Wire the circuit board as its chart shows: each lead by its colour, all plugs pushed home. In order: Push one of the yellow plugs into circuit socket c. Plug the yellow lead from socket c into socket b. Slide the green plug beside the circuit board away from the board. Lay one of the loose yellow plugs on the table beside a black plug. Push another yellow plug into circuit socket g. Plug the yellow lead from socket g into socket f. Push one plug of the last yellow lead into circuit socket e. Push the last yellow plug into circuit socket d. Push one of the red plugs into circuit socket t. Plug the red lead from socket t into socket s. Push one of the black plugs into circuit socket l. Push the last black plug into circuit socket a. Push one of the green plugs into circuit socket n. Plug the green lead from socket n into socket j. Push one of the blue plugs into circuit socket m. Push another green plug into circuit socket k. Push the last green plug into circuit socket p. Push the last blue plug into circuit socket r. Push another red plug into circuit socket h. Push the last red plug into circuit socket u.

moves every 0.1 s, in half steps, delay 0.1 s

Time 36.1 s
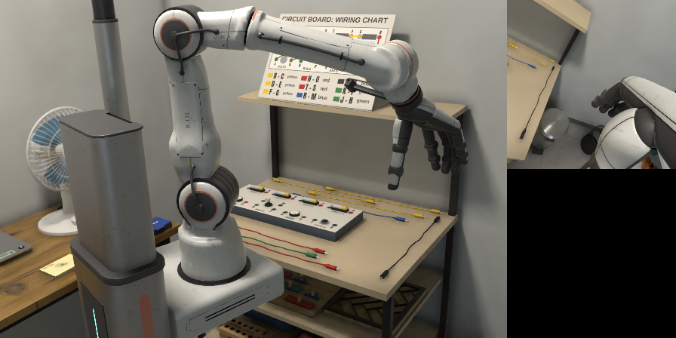C520 R583611535501600499579500561136t521485675i530648677m506649678r482650673l460647646e460529532

hold
R500504500
R500516500e500518500
R500532500e500536500
R497544500e500544500
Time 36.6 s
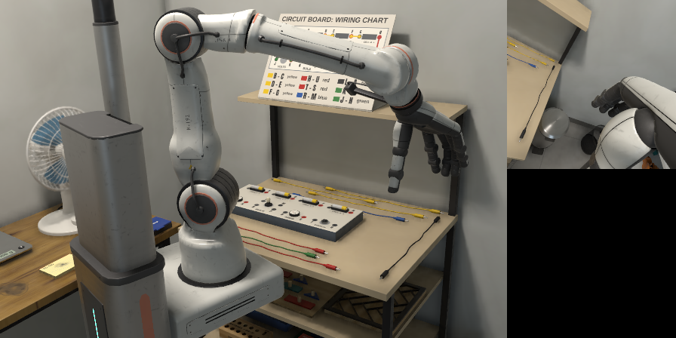C520 R583615535501600499579500561136t521485675i530648677m506649678r482650673l460647646e461533532

R498552499e500542500
R500550500e501540498
R500542500e500540500
R500538500e500540500
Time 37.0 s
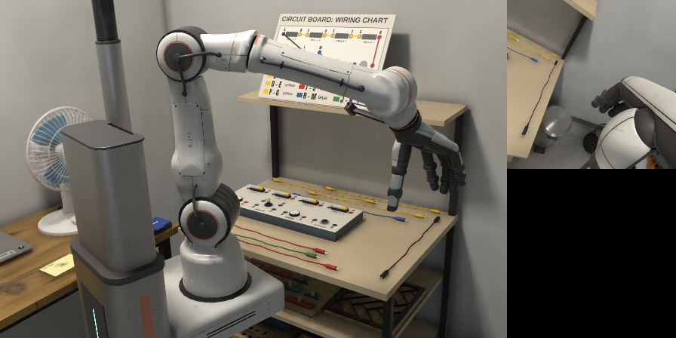C520 R583626535501600499579500561136t521485675i530648677m506649678r482650673l460647646e461542532

R500536500e499540502
R500536500e497542500
R500524500e496540502
R497512500
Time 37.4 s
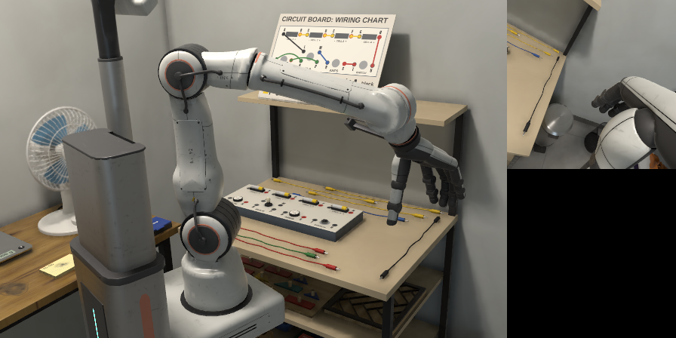C520 R583633535501600499579500561136t521485675i530648677m506649678r482650673l460647646e461551532

hold
hold
R500500500
hold
hold
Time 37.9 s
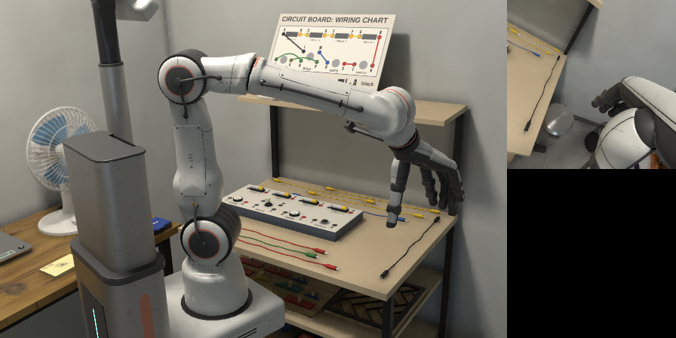C520 R583633535501600499579500561136t521485675i530648677m506649678r482650673l460647646e460551532

Ri499500500m500491500r500498500
Ri496500500m500463493r500472500l501489505
Ri493500500m501429466r501427480l505450508
Ri493500499m503428436r503414438l510415480
Rm503457444r503444427l509425439
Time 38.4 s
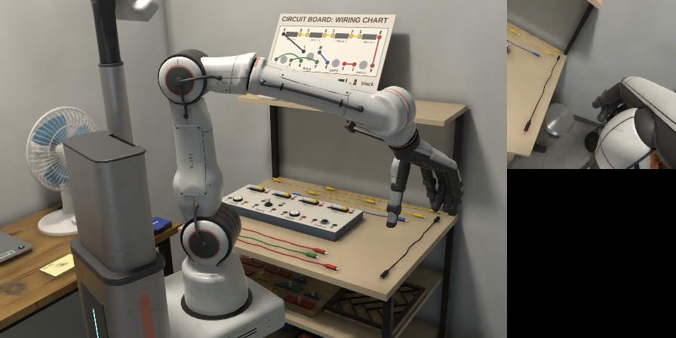C520 R583633535501600499579500561113t521485675i524648677m506589656r483592663l463611655e460551532

R500500500r502482451l507464438
Rm500497490r501499485l500496461
Rm500499493r501500497l500501491
R500500503500502500500t500502501i500499500r500501494l500501495
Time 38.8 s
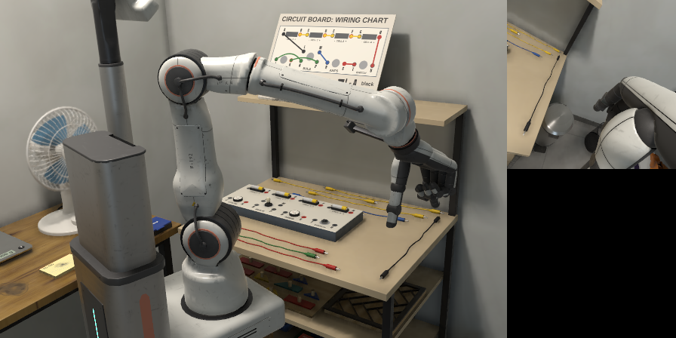C520 R583633535501600499579500561097t521484675i522643678m508562610r486556599l470555588e460551532

R509506521497508503500t500508501i500493500
R519512543496516505500t500511502i500491500
R526518565496524505500t500514501i500492499
R530522576496530505500i500491499
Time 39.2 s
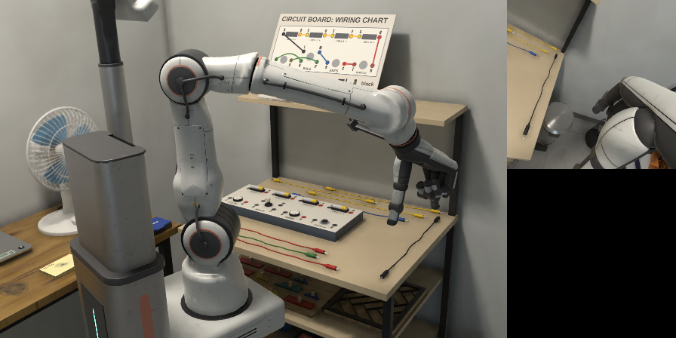C520 R586635541498600498584503554083t522493677i522634679m508562606r486557594l469555585e462551531

R530524581496532502500t500504498i500489499
R530526581497530500500t500503498i500488500
R529528583500530497500t500509499i500487499
R527530582500530494500t500512500i500487492
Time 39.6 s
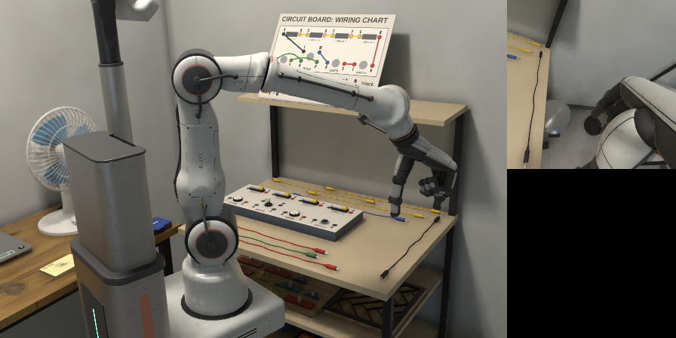C520 R593641558493600496594507532067t522502676i522620678m508562606r486557594l469555585e469551531

R523532583501530493500t500513500i500488486
R522534585501530493500t500512499i502488481
R520536584502528491500t500511495i502490487
R519538582503528490500t500510488i502490494
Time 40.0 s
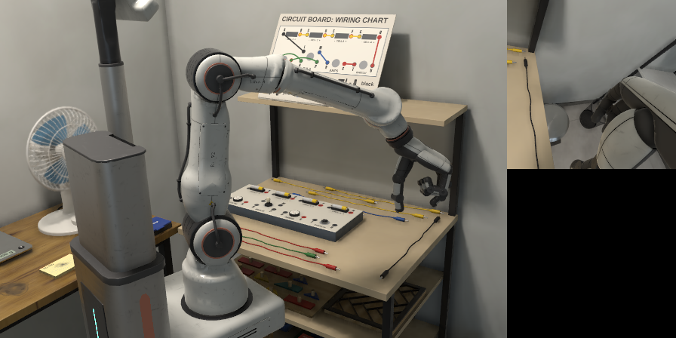C520 R598648576496600498599504510041t522519676i523601660m508562606r486557594l469555585e477552535

R517538581503528487500t501510482i501491499
R517540581505528485500t501509484i500494500
R516542582507530482500t502511490i501494499
R515542584508530481500t501510497
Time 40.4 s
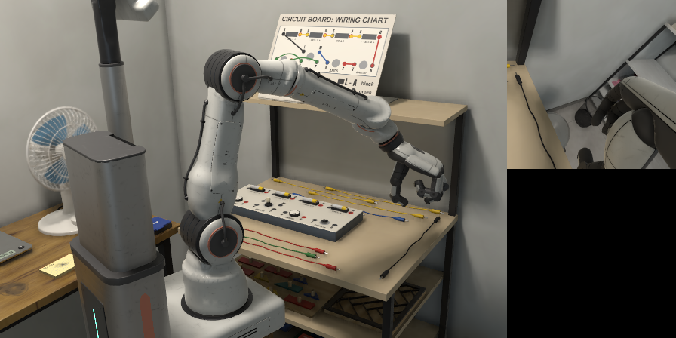C520 R603657594504600501599496488023t523532657i524592657m509561605r486557594l469555585e487554544

R515540590511532478500t501508499
R517536591513534472500i500498500
R517530594516536472500
R517524594521536473500t500502500
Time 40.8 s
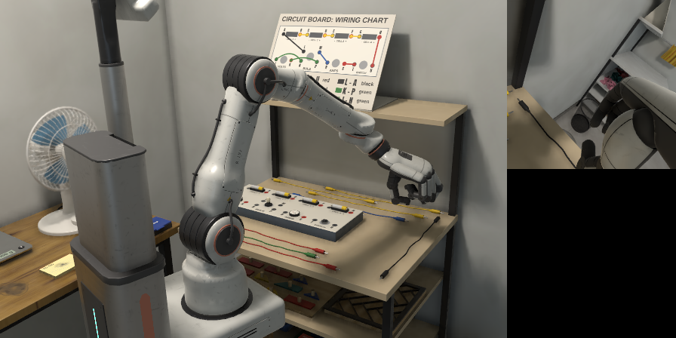C520 R608665614522597506591482463012t524542655i525588656m509561605r486557594l469555585e496561559

R515526587522536477500t500503500
R512536581525540480500t500499500
R511544570525542487500t500502499i500496499m500500498r500500499l501500498
R509550560522542493500t500502500i500499500m500501500r500501500l501500500
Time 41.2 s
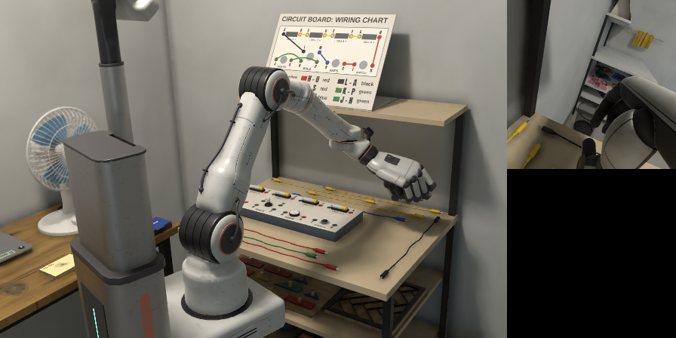C520 R612671633540591513572477435011t524543655i525588657m509561605r486557594l469555585e503573576

R509548550523542498500t500503499i500498499m500501500r500500499l501500500
R509544542520542504500t500501500i500501500m500500502r500500501l500500501
R508536533521542510500m500500501
R506532529521538513500
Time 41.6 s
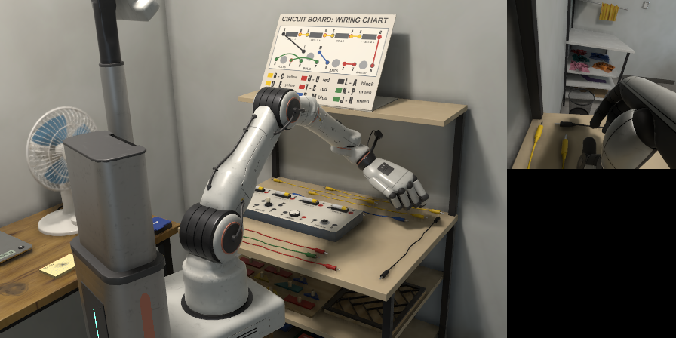C520 R614682644544589513546490412007t524546654i525587656m509562605r486557594l470555585e511589589

R504520520515526510500
R502508507507510504500
hold
hold
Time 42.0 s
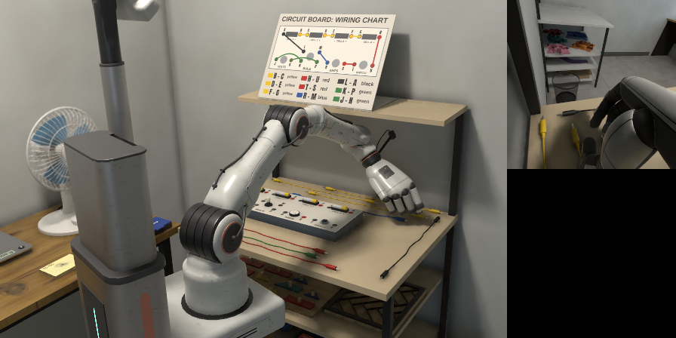C520 R615686648542590514532500405008t524545654i525588656m509562605r486557594l470555585e513596592

hold
hold
hold
R498496496
hold
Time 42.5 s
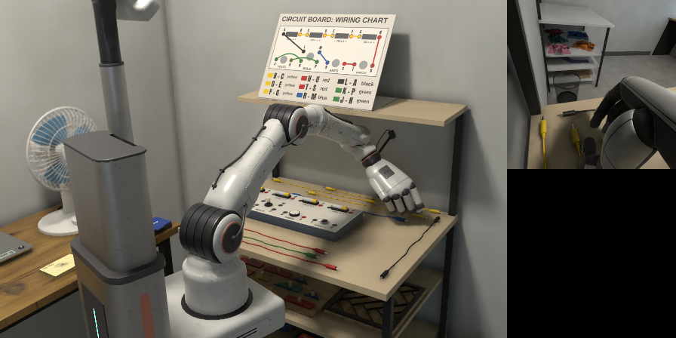C520 R615685648542590514532500405008t524545654i525588656m509562605r486557594l470555585e513595592

hold
R500498497
hold
R504500498t500497500i499504500
R520506501500498500500t499491500i498509500
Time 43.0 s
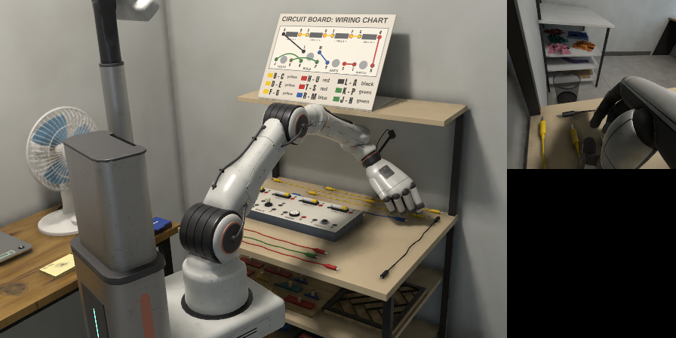C520 R615685648542590514532500405009t524545654i525588656m509562605r486557594l470555585e513595592

R534514506500494500500
R536520507500492500500i499505500
R527524505500494500500
R516526500
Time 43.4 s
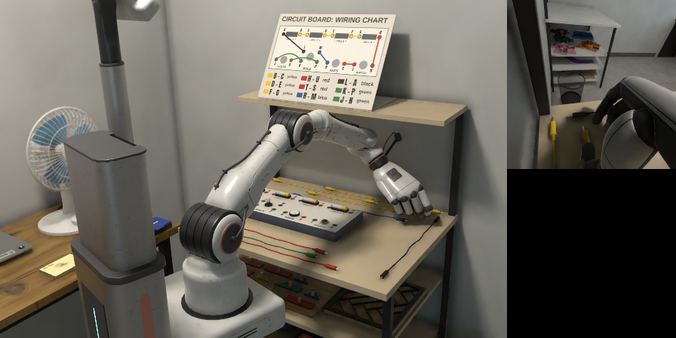C520 R622690649540590515536499407021t523537654i524597656m509562606r486557594l470555585e517602593

R507524498501498498500
R501516498
R498510499
hold
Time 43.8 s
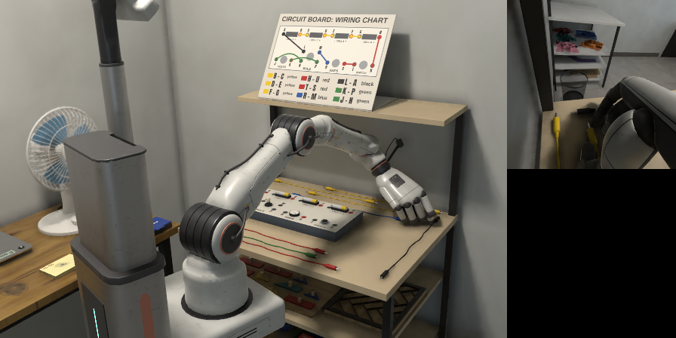C520 R623693650541590516537500407021t524537654i524597656m509562606r486557594l470555585e518603594

Rt500499501
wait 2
R498504499
R498502499t500503501i500498501
Rt501505501i501496501
hold
Ri500495500
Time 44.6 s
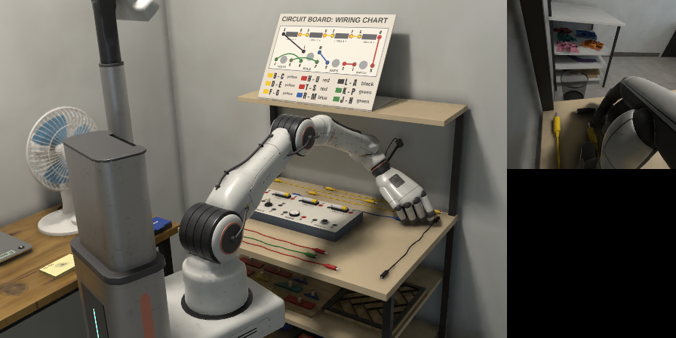C520 R623693650541590516537500407017t524540655i525594656m509562606r486557594l470555585e518603594

Ri500495500
Rt499501500i500495500
R498502496t499502500i500495500
Rt499503500i500495500
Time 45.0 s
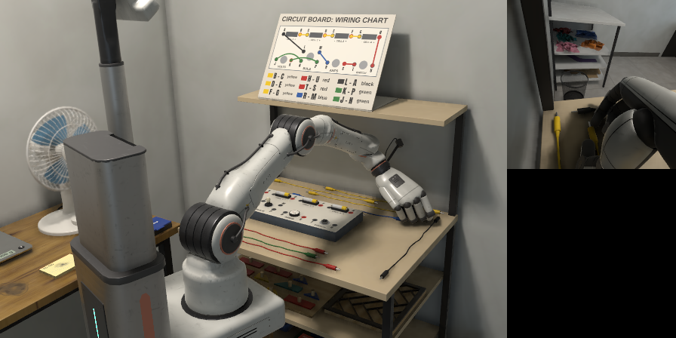C520 R623693650541590516537500407012t525542655i525589656m509562605r486557594l470555585e518603594

Rt499499500i500499500
Rt500504498i501496498m500500498r500501498l501500498
Rt501510496i502491495m500499495r500500496l501501496
Rt501514494i502487493r500500496
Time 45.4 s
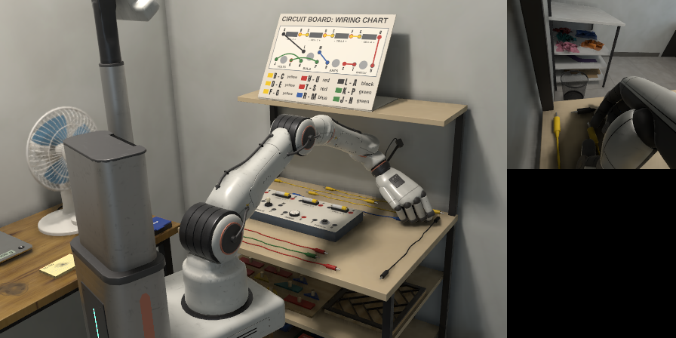C520 R623694650541590516537500407005t525546653i526584655m509561603r486557592l470556583e518603594

Rt501512496i502488495m500500495r500500496l501501496
Rt500508498m500500495r500500496l501501496
Rt501504500i501495500r500500496
Rt501501501i500498501m500500496r500501496l500501497
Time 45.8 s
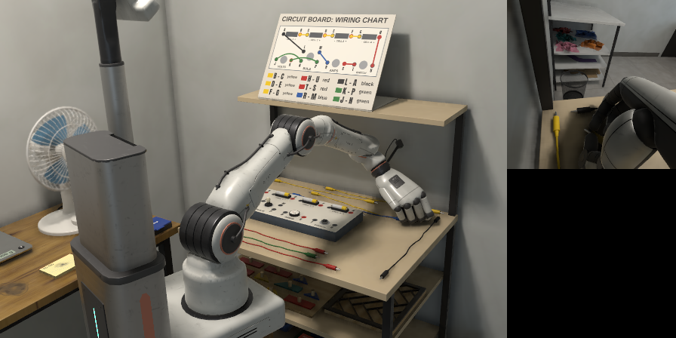C520 R623694650541590516537500407000t525552652i527579654m509561597r486557587l470557578e518603594

Ri500498500m500500496r500501496l500501497
R500498500502488501500t500502499i500497498m500500496r500501496l500501497
R497498503502472501500t501504498i501495497m500501497r500501496l500501497
R496496505500464500500t501506497i501494497m500502497l500501497
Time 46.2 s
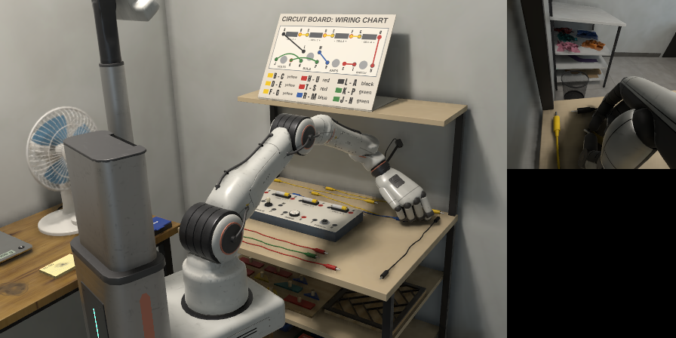C520 R623693650539590519543500410000t525551653i526579654m509561592r486558583l470558575e517599591

R495496506500462500500t501507497i501493496r499502498
R495496506500462500500t501509496i502491495m500502498
R495496506502462501500r499502499
R496498507503462500500t501512496i502488495
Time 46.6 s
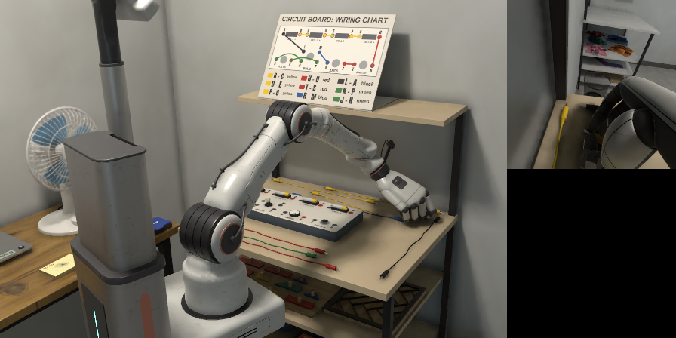C520 R622693652533590528566500425000t525552652i527579654m509564589r486560580l469559572e515589586

R498496506503462500500
R497496503500474500500r500501499
R497498500500488500500t502512495
hold
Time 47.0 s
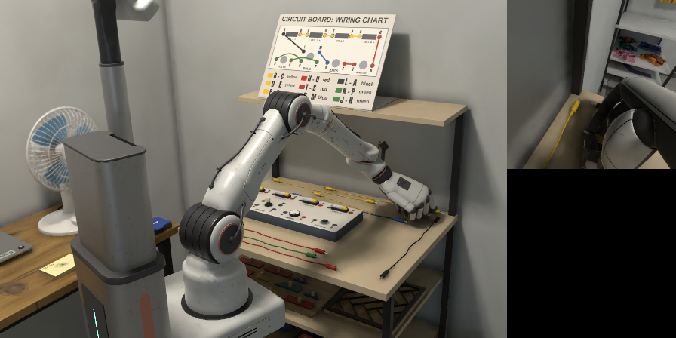C520 R621693654525590535582500442000t524552653i526578655m509564589r486561579l469559572e514585582

Rt502507497i502492496
Rt501504499i501495498
Rt501503499i501497499
Rt500501500i500499500
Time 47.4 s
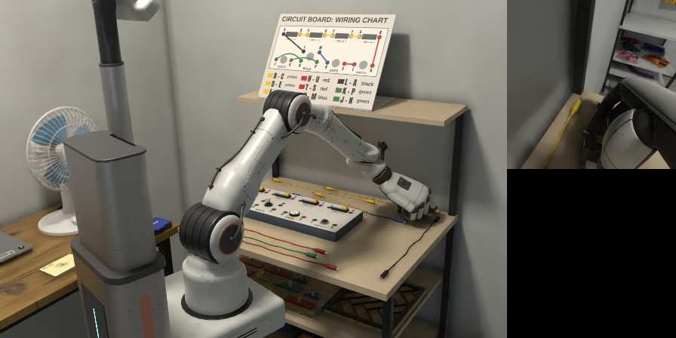C520 R621693654525590536582500443000t525552654i527578656m509564589r486561579l469559572e514585582

Rt500499500i500501500
Ri500502500
Rt500498500i499502500
Rt500497500i499503500
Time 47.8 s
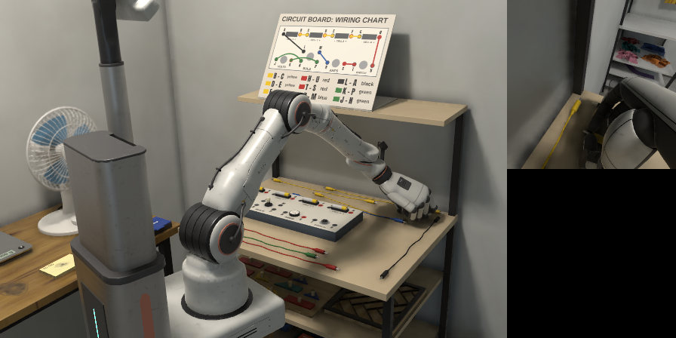C520 R621693654525590536582500443000t525551654i527580656m509564589r486561579l469559572e514585582

Rt500494501i499507500m500499504r500499502l500499502
Ri499506500m500498509r500495505l501497507
Rt500498501m500497511r500497508l500498505
Rt500499501m500499510r500499505l501497505
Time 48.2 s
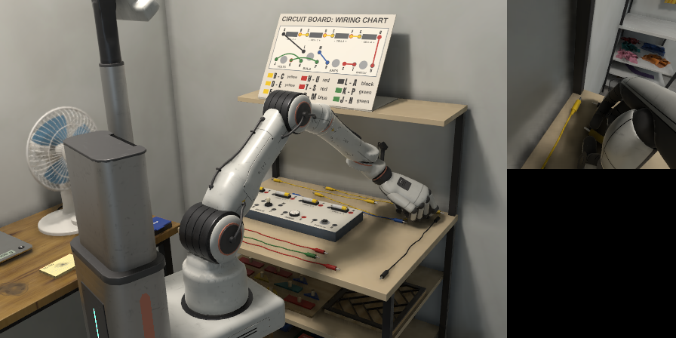C520 R621693654525590536582500443007t525546654i525586656m509562595r486557583l469557576e514585582

Rm500500503r500500503l501499506
Rm500500503r500500503
R500496497m500500503r500500503l500501504
R500484497r500500503l500500502
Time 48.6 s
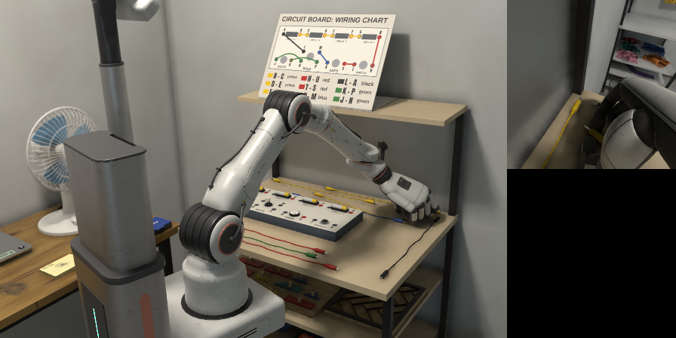C520 R621693654525590536582500443007t525546655i525587656m509561602r486557589l470555583e514584582

R498472496m500501502r500500503
R490466487r500500503l501500501
R484468476m500501501r500500503
R478470468
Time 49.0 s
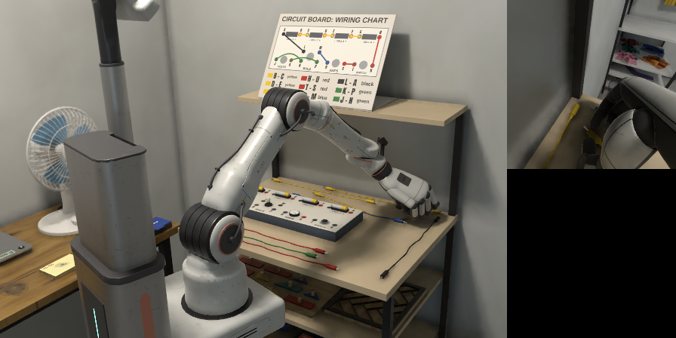C520 R619688652525590536582500443008t525545655i525587656m509561605r486557593l470555584e511580579

R478478468
R487488481
hold
hold
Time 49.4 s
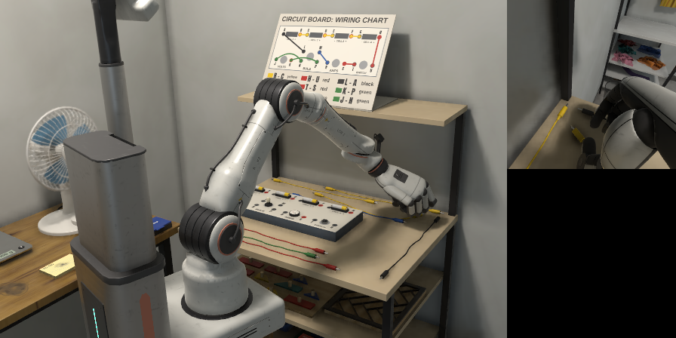C520 R616684648525590536582500443008t525545655i525587656m509562605r486557594l470556585e509576576

hold
hold
hold
hold
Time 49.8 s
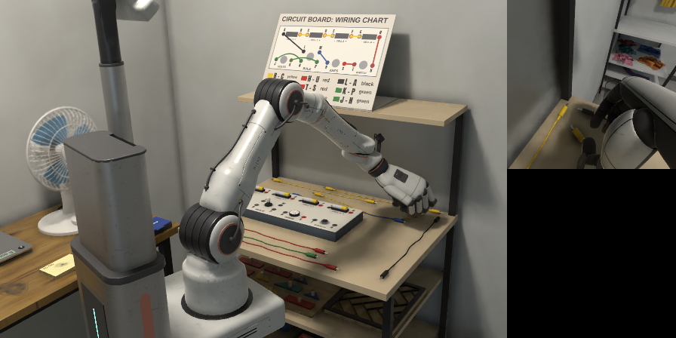C520 R616684648525590536582500443008t525545655i525587656m509562605r486557594l470556585e509576576

R492490501501520496500
R486486501502540494500
R483492501500548497500
R484504500499548502500
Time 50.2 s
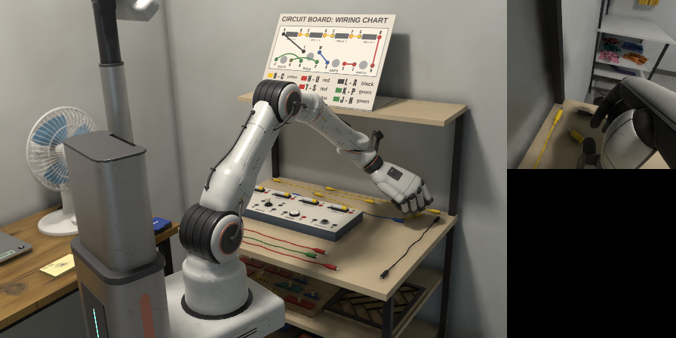C520 R614682648535589530566499425008t525545655i525587656m509562605r486557594l470556585e508579581

R486514501499548504500
R487516500499546504500
R490512499499528502500
R496504499500510500500
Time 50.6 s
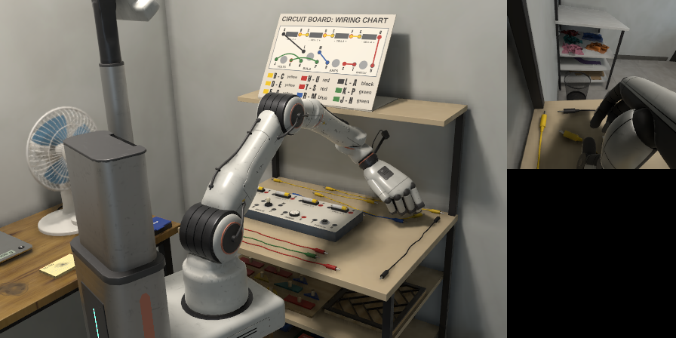C520 R612685647540590518541500409008t525545655i525587656m509562605r486557594l470556585e511589589

hold
hold
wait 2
R498500496
hold
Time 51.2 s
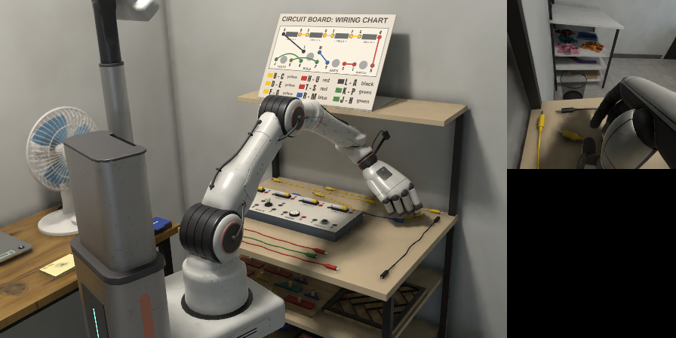C520 R612685647540590518541500409008t525545655i525587656m509562605r486557594l470556585e511589589

hold
hold
R517504504
R532510512500498500500
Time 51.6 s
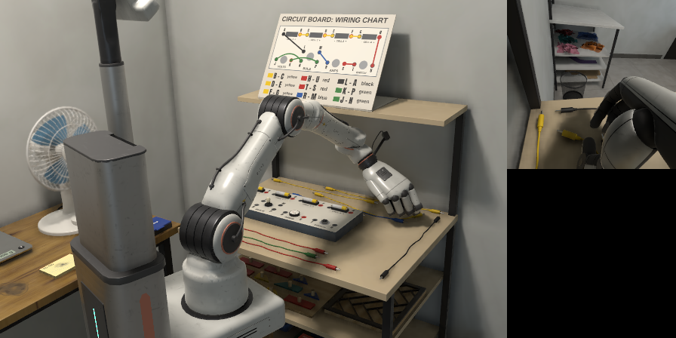C520 R613686648540590518541500409008t525545655i525587656m509562605r486557594l470556585e511590589

R536520513
R528520511
R516522506
R506522502
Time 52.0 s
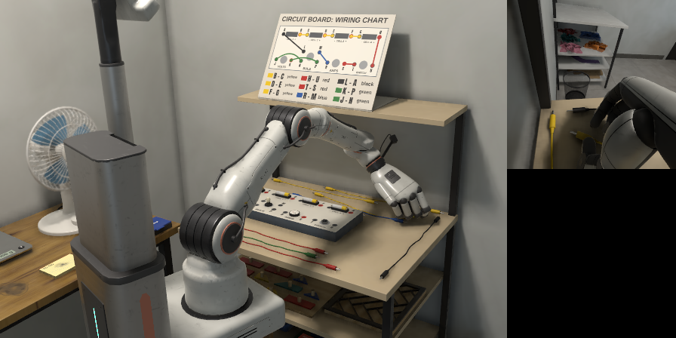C520 R620691650540590518541500409008t525545655i525587656m509562605r486557594l470556585e515598592

R501518498
R500510497
R498504499
hold
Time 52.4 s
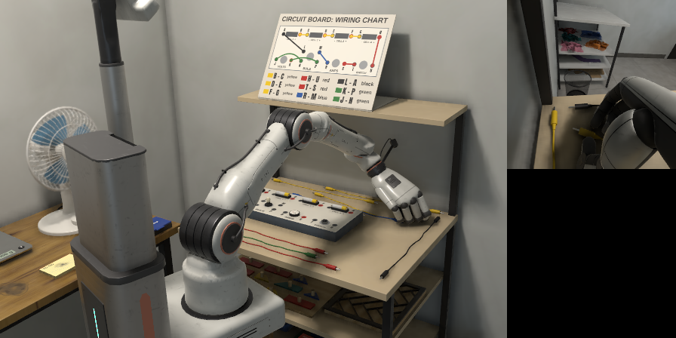C520 R620693651540590518542500409007t525546654i525587656m509562605r486557594l470556585e516599593

Rt499500500
Rt499502500i500498500
Rt499504500i500496500
hold
Rt499504500i500496500
Ri500496500
Ri501496500
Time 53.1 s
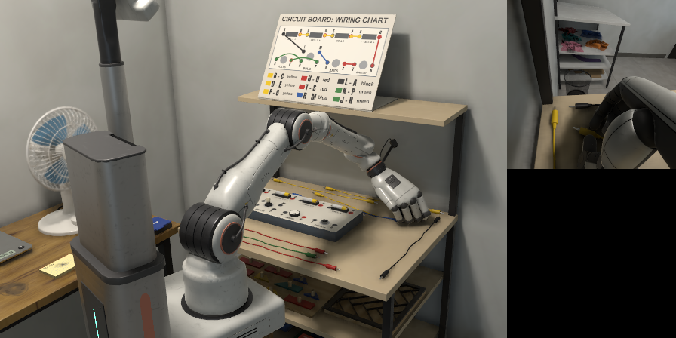C520 R620693651540590519542500409001t525550654i525583656m509562605r486557594l470556585e516599593

Rt500503500i501495500
R498496496i501495500
R498490496t500499500i500500499
R500484497t500502499i500498498m500500498r500500497l500500498
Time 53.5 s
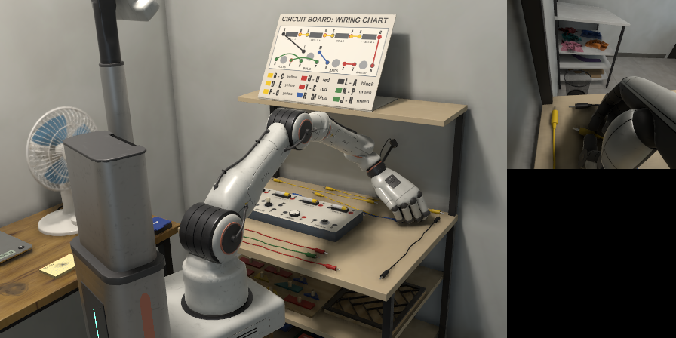C520 R620693650540590518542500409000t525551655i526579657m509562605r486557594l470556585e516598592

R500478497t500504497i500497497m500499495r500500496l501500496
R500476497t500503498i500498499r500500496
R500476497t500503499i500498500m500500495r500500496l501501496
R500476500m500500495r500500496l501501496
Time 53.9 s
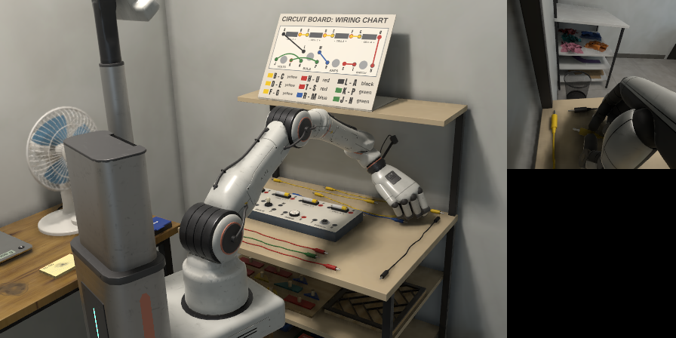C520 R620689650540590518542500409000t524552653i526579656m509561601r486557590l470556581e515596591

R500474500r500500496
Ri501497499m500500496r500501496l500501497
R500494497t501503499m500501497
Rr499502498l500501498
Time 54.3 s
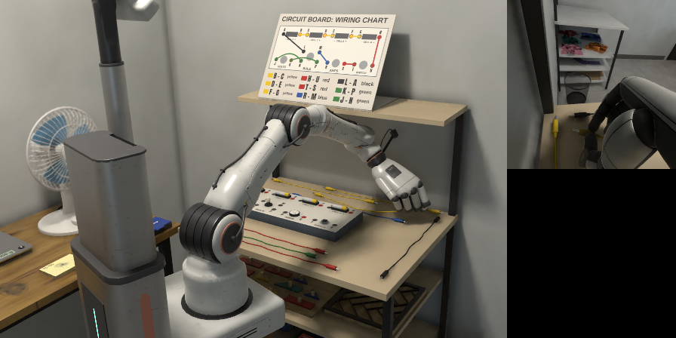C520 R620685650540590518542500409000t524552654i526579657m510562594r486557584l470557576e515595591

Rm500501498r499502498
R497494497498496499500i500496498
R486480501489484491500t500504499r500502498l500500499
R476464506480472483500m500501499l500501499
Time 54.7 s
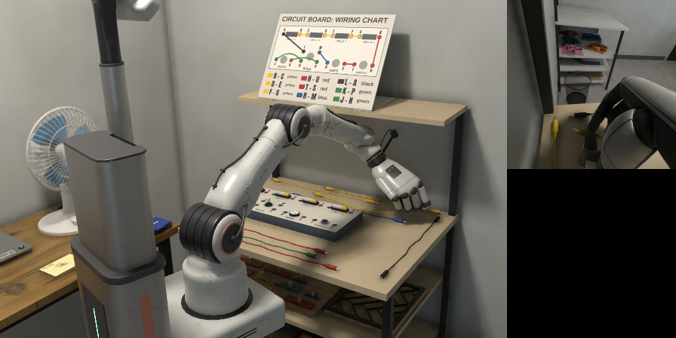C520 R619684650541589517546496412000t525552654i526578657m510563592r486559582l469558575e513593591

R467454511477466480500i501496498m500501498r500501498l500501498
R462450510476464482500t501505498i501495498r499501498
R456452512475464483500t501506497i501494497m500500498
R450454515475462486500t501507497i501493497
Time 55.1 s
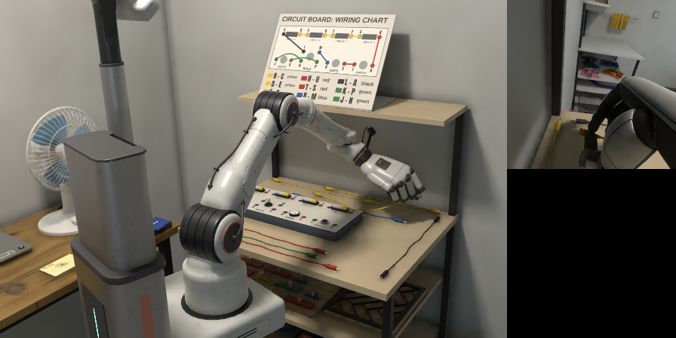C520 R612675653548586514564476427000t525552654i526578657m510564591r486561580l469559573e504582587

R442460519474462493500t501508496i501493496l500500499
R435464523474462499500t501509496i501492496r500501499
R430472527473462503500
R430480529472462508500
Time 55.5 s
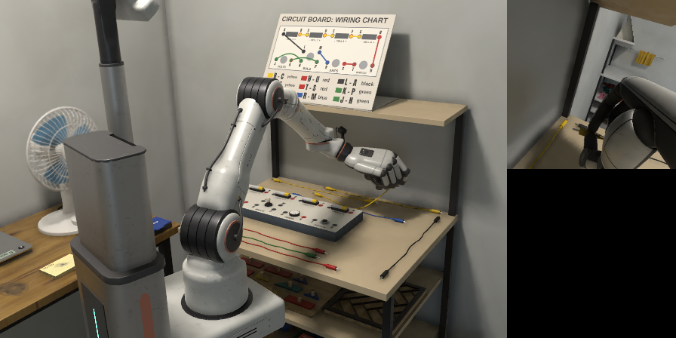C520 R599667658548587511580461455000t525553654i526578657m510564590r485561580l468559572e495573582

R429488531472462511500
R427492530473462513500
R427494530471462512500
R429494531472462511500
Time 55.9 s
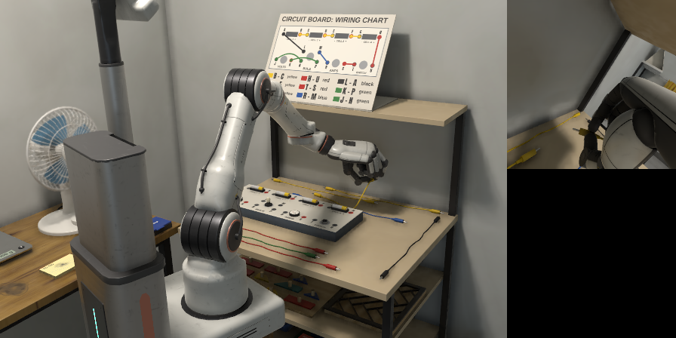C520 R583665664540592504591461489000t524553654i526578657m510564590r486561579l468559572e488568579

R427496530472462508500
R426498528472462505500
R428498528473462503500
R426498528473460503500
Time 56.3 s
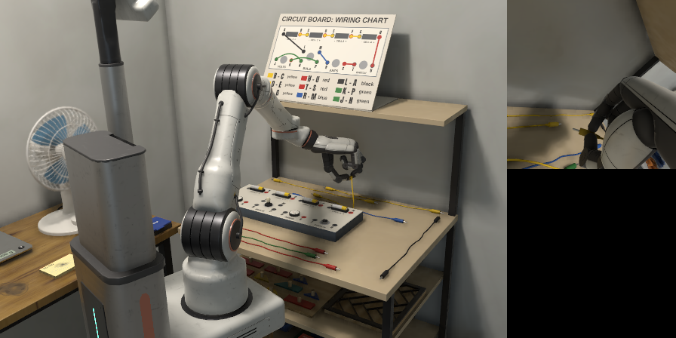C520 R567665671537593494591466523000t524553654i526578657m510564590r486561579l468559572e483565577

R426496528473460501500
R426496528476460498500
R424498530474460496500
R426496528475460495500
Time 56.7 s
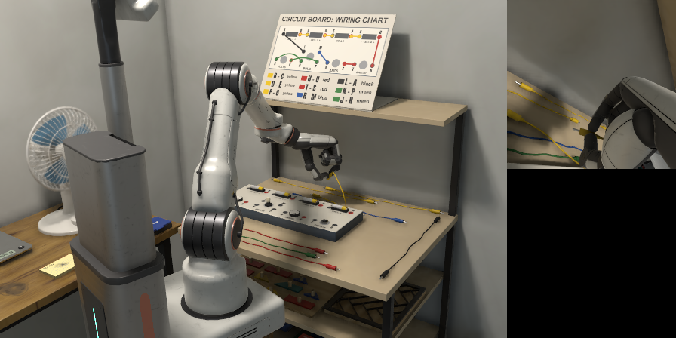C520 R551664677541590486578473556000t524553654i526578657m510564590r486561579l468559572e477564576

R426496528478460492500
R424496527479460490500
R421500527479458490500
R424504527479458490500
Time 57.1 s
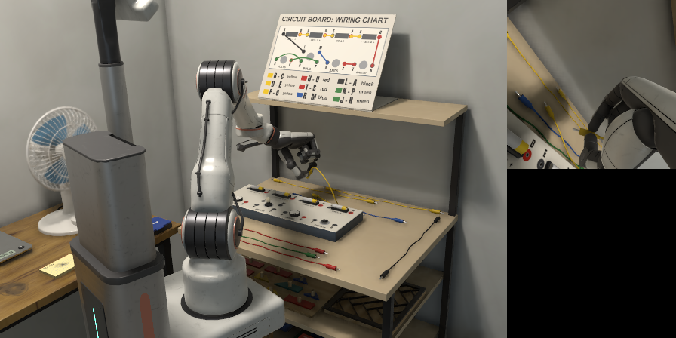C520 R534664684553583484555481581000t524553654i526578657m510564590r486561579l468559572e472563575

R425510525481460489500
R427516524481460489500
R433528519482462490500
R443536514484464491500
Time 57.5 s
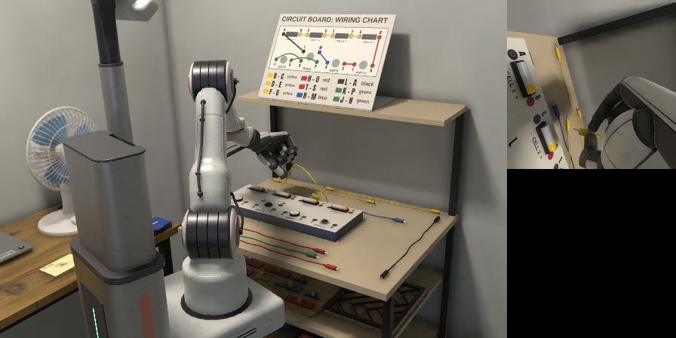C520 R519666690565575490526491596000t524553654i526578657m510564590r486561579l468559572e468563576

R454538511485470493500
R468532504490480494500
R484520500496488499500
R496506499t501508497i501493497m500501499
